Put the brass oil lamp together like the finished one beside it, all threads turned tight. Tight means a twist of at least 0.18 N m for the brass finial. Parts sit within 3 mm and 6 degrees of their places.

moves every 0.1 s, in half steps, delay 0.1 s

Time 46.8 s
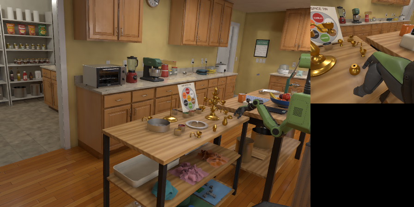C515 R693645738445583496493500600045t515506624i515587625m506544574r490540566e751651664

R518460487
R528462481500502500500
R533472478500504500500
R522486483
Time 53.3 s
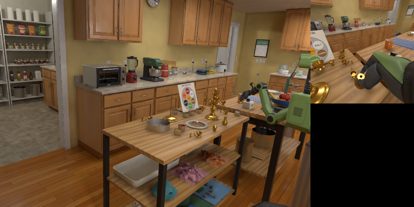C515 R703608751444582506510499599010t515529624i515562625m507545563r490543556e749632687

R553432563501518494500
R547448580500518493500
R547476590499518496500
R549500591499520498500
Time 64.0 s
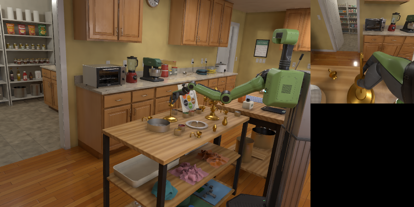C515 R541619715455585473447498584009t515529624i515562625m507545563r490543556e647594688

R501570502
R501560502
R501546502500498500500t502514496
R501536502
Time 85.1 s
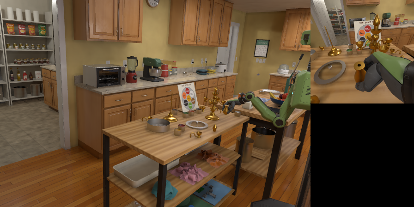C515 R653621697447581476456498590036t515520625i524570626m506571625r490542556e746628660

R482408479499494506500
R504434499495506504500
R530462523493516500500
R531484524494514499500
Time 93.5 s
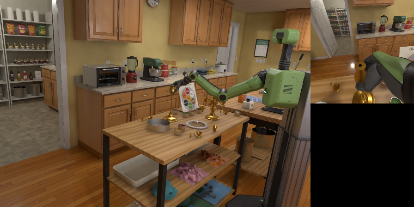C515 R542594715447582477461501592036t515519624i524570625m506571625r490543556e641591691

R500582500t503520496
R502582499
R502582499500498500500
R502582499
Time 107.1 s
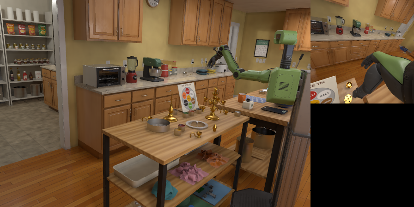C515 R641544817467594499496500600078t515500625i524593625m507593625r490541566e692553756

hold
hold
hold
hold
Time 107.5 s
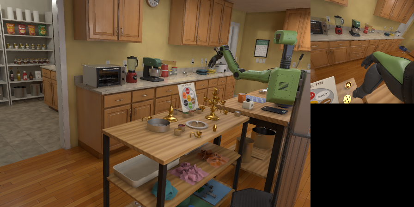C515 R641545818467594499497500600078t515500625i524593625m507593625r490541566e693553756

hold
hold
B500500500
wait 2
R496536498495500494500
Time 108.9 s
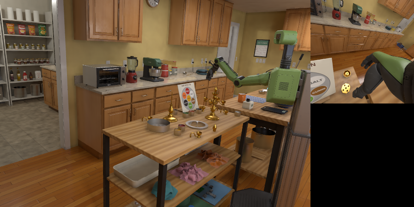C515 R640579816480598494500506600078t515500625i524593625m507593625r490541566e695572753

R499606496509508506500
R496606495509506508500
R496606495507506510500
R498606497506506511500
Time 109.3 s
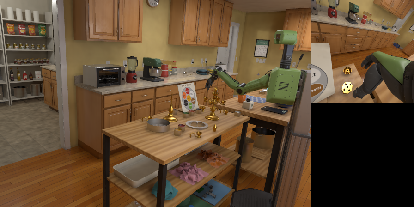C515 R639604815476597502506500600078t515500625i524593625m507593625r490541566e704590748

R498608497504504512500
R499608498503504510500
R502604499499502508500
R502592499498502507500
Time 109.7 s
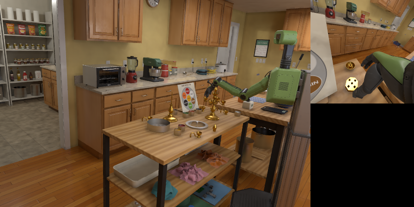C515 R639624815470595505509498600078t515500625i524593625m507593625r490541566e709598745

R503578498498502504500
R504546499
hold
R500500500500500500500
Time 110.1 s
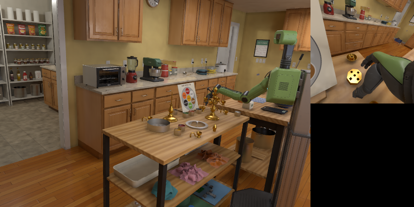C515 R639639815467594503510500600078t515500625i524593625m507593625r490541566e711602742

hold
hold
hold
R500498500
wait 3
R480516520500494500500
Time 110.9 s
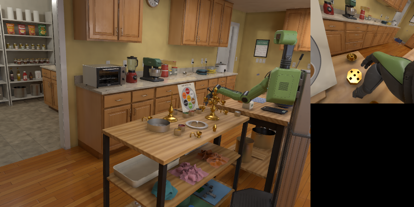C515 R639639815467594503510500600078t515500625i524593625m507593625r490541566e711602742

R464532535500488500500
R466540528500488500500
R482540513500492500500
R495536504500494500500
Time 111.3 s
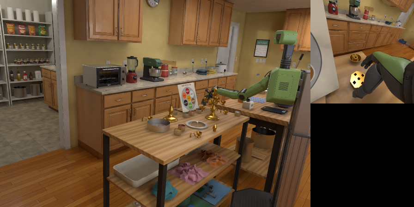C515 R634645819467594501504500600078t515500625i524593625m507593625r490541566e704597743

R500526500
R502516499
hold
hold
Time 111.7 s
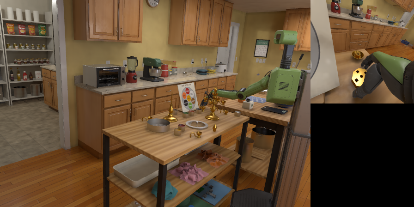C515 R633650820467594500501500600078t515500625i524593625m507593625r490541566e701595743

Rt500504500i500495500m500496500
Rm500495500
Rt500504500i500495500m500495500
Rt500504500i500495500m500495500
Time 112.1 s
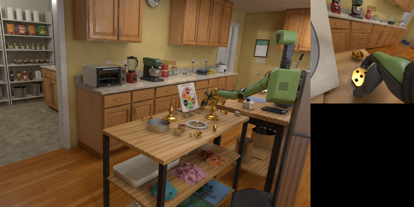C515 R633650820467594500501500600071t515503625i524588625m507590625r490541566e702595743

Rt500504500i500495500m500495500
Rt500504500i500495500m500495500
Rt500504500i500495500m500495500
Rt500504500i500495500m499495500
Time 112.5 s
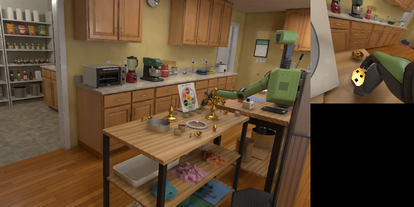C515 R633650820467594500501500600061t515508625i524582625m507584625r490541566e702595743

Rt500499500i500495500m499495500
Ri500499500m499500500
Rt500507500i499498500m500498500
Rt501514499i499495499m500495499r500500497
Rt501519498i499492499m500492498
Ri499491499m500491498r500500497
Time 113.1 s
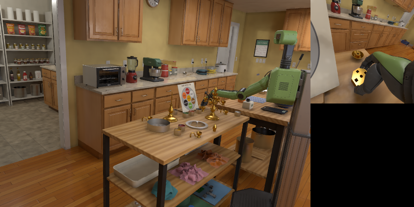C515 R633650820467594500501500600055t515510624i524579625m506582625r490541564e702595743

Rt501518498i499489499m500490499r500500497
hold
Rr500500497
Rr500501497
hold
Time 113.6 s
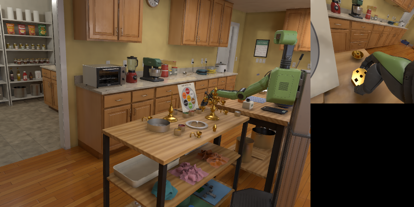C515 R633650820467594500501500600054t515510624i524578625m506581625r490541560e702596743

R497502500r500501497
hold
hold
R497486500
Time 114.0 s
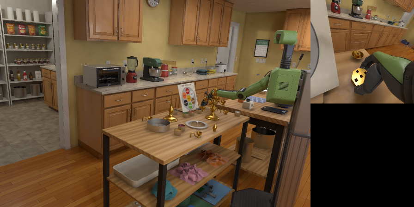C515 R633650820467594500501500600054t515510624i524578625m506581625r490542556e701595743

R496468501500504500500
R495440504500506500500
R497418502500506500500
R500398503498506497500
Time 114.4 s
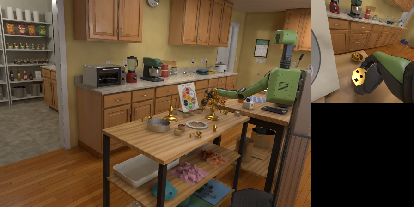C515 R633645820467594500503501600054t515510624i524578625m506580625r490542556e702595743

R504388505495506494500
R501382504495504494500
R497384500495500494500
R494384495496498495500
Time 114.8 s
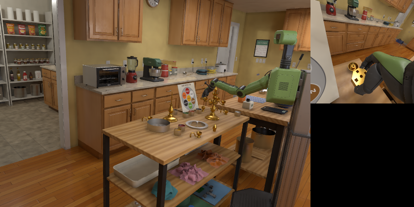C515 R633624821470595500507502600054t515510624i524578625m506580625r490542556e701590747

R493384490496496498500
R486384485497494500500
R483386480498490501500
R478390477500488503500
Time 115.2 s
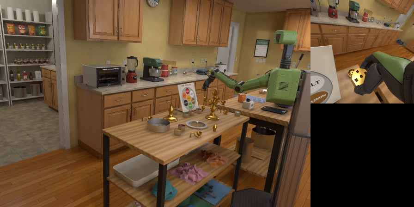C515 R632601819472596497505505600054t515510624i524578625m506581625r490542556e696580749

R474392475501486504500
R467392470501484504500
R462396466504480505500
R457400462505478506500
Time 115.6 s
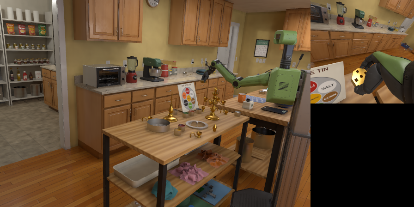C515 R626579814471595494495505600054t515510624i524578625m506580625r490542556e690570750

R452404459505478506500
R445410454506476508500
R438418447508474507500
R431436439505474504500
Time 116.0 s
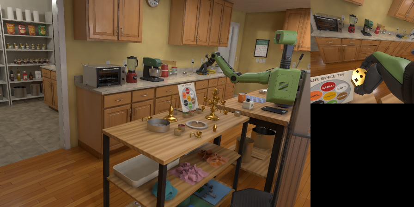C515 R617559806468594493480500598054t515510624i524578625m506580625r490542556e682559747

R427454433501474502500
R434482432498478497500
R445502441495482496500
R468508464495490496500
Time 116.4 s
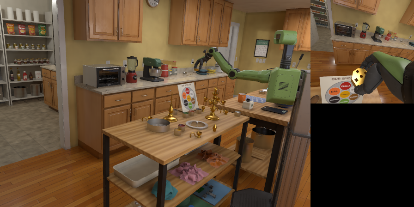C515 R603550793468594488462499593054t515510624i524578625m506580625r490542556e675550740

R488502487
hold
hold
hold
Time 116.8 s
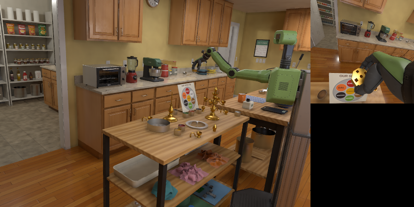C515 R599552788471594485458501591054t515510624i524578625m506580625r490542556e672549738

hold
R503496498
R503494498
hold
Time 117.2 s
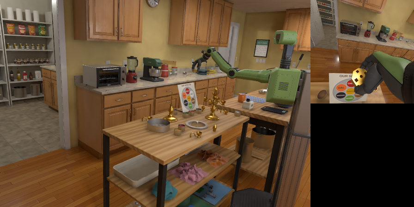C515 R599552788471594485458501591054t515510624i524578625m506580625r490542556e672549738

R502496499
hold
hold
B500500504
B500500515
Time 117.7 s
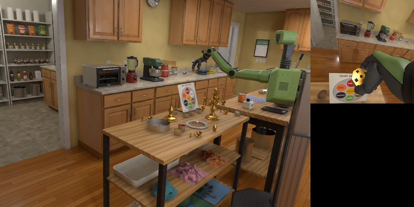C515 R599551788471594485458501591054t515510624i524578625m506580625r490542556e672549738

B500500533
R496498495 B500500550
R494498492 B500500562
B500500569
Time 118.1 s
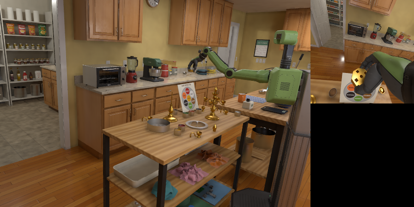C515 R584551773472594482449502586054t515510624i524578625m506580625r490542556e665549733

B500500572
R504496499 B500500570
B500500563
B500500552
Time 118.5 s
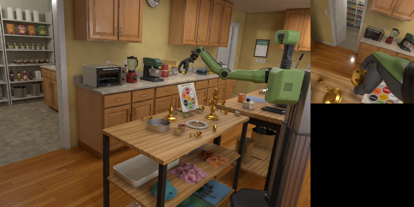C515 R560551739476594477433501574054t515510624i524578625m506580625r490542556e647549716

R503496500 B500500537
R505496504 B500500519
R505496506
R505496506
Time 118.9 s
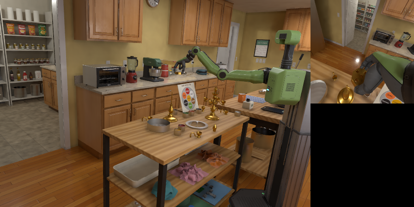C515 R552552722479594475426501568054t515510624i524578625m506580625r490542556e639549705

Rt503518498m499491497r500501500
hold
hold
R499528498502500499500
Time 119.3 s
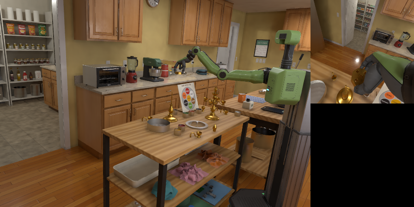C515 R552551724479594475427501568054t516510624i524578625m505579625r490543556e639549706

R496560501502502499500
R494584502t500519498i500490499m501493499
R494584499502502499500
R499586498502502499500
